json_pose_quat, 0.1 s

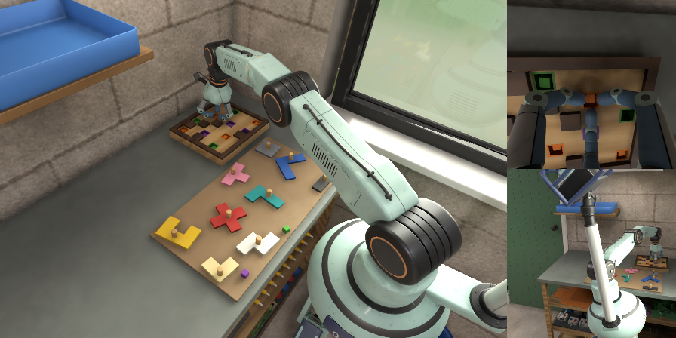R -382 -674 33, -11 -15 -98, -82 57 1, 20, tips 0 -18 133, 16 9 133, -16 9 133. Base. Camera 430 -88 737, -64 -33 -69, -51 86 7
{"arm": {"position": [-0.382, -0.674, 0.033], "rotation": [0.086, 0.462, -0.882, 0.040], "gripper": 0.020, "thumb": [0.000, -0.018, 0.133], "index": [0.016, 0.009, 0.133], "middle": [-0.016, 0.009, 0.133]}, "base": [0.000, 0.000, 0.000]}

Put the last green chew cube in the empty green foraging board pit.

{"arm": {"position": [-0.381, -0.671, 0.042], "gripper": 0.022, "thumb": [0.000, -0.020, 0.133], "index": [0.017, 0.010, 0.133], "middle": [-0.017, 0.010, 0.133]}}
